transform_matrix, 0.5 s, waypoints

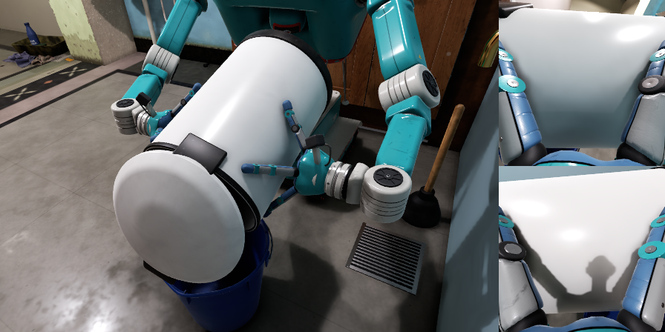R 647 57 507, 1 100 -1, 45 -1 -89, 126, tips 0 -105 99, 105 0 98, 0 104 100, -105 0 98. L 650 220 511, -3 -100 -3, -47 -1 88, 126, tips 0 105 99, 105 0 99, 0 -105 99, -105 0 98. Camera 1060 454 871, -65 -43 -62, -51 86 -7
right matrix: 0.891 0.453 0.010 0.647 -0.004 -0.015 1.000 0.057 0.453 -0.891 -0.012 0.507; gripper: 0.126; thumb: 0.000 -0.105 0.099; index: 0.105 0.000 0.098; middle: 0.000 0.104 0.100; ring: -0.105 0.000 0.098
left matrix: 0.882 -0.471 -0.033 0.650 -0.042 -0.010 -0.999 0.220 0.470 0.882 -0.028 0.511; gripper: 0.126; thumb: 0.000 0.105 0.099; index: 0.105 0.000 0.099; middle: 0.000 -0.105 0.099; ring: -0.105 0.000 0.098

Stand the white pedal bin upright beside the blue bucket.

right matrix: 0.712 0.701 0.036 0.612 -0.004 -0.047 0.999 0.092 0.702 -0.712 -0.031 0.491; thumb: 0.000 -0.105 0.100; index: 0.102 0.000 0.101; middle: 0.000 0.105 0.099; ring: -0.100 0.000 0.105
left matrix: 0.702 -0.710 -0.050 0.622 -0.010 0.060 -0.998 0.221 0.712 0.702 0.036 0.489; index: 0.103 0.000 0.101; middle: 0.000 -0.106 0.097; ring: -0.099 0.000 0.106
